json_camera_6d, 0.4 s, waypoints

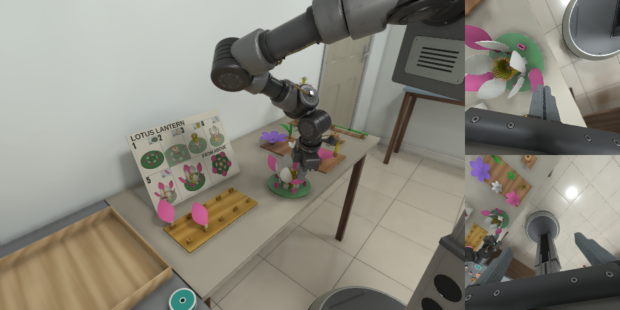R 594 -442 816, 0 87 49, 99 -8 14, 110. L 231 71 914, -2 76 65, 9 65 -75, 1. Base. Camera 623, 0 -87 -49
{"right": {"position": [0.594, -0.442, 0.816], "rotation": [-0.160, -0.480, 0.863, 0.987, -0.076, 0.141], "gripper": 0.110}, "left": {"position": [0.231, 0.071, 0.914], "rotation": [0.996, -0.041, 0.080, 0.088, 0.650, -0.755], "gripper": 0.001}, "base": [0.000, 0.000, 0.000]}

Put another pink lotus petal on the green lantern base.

{"right": {"position": [0.594, -0.443, 0.816], "rotation": [-0.160, -0.480, 0.863, 0.987, -0.076, 0.141], "gripper": 0.110}, "left": {"position": [0.231, 0.078, 0.919], "rotation": [0.996, -0.042, 0.081, 0.088, 0.651, -0.754], "gripper": 0.000}, "base": [0.000, 0.000, 0.000]}
